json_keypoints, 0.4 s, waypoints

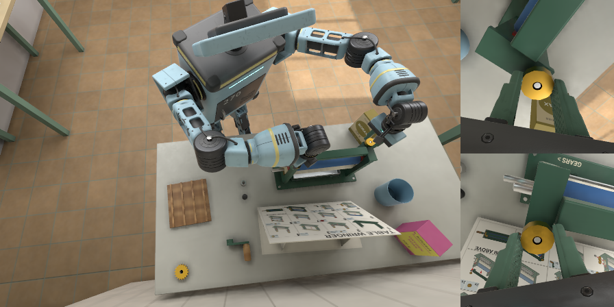R 489 -37 1139, 0 0 -100, 7 100 0, 34. L 598 259 1139, 1 1 -100, -99 13 -1, 32. Base. Camera 577 -403 1962, -31 21 -93, 60 80 -2
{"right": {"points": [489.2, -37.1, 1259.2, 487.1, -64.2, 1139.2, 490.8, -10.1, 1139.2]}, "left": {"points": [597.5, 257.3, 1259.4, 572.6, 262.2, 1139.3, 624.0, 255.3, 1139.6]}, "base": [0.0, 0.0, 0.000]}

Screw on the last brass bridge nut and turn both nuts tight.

{"right": {"points": [491.1, -36.0, 1254.2, 472.3, -49.8, 1134.2, 509.4, -21.8, 1134.1]}, "left": {"points": [599.1, 256.2, 1258.3, 587.9, 276.3, 1138.5, 611.4, 239.1, 1138.1]}, "base": [-0.2, 0.0, 0.000]}
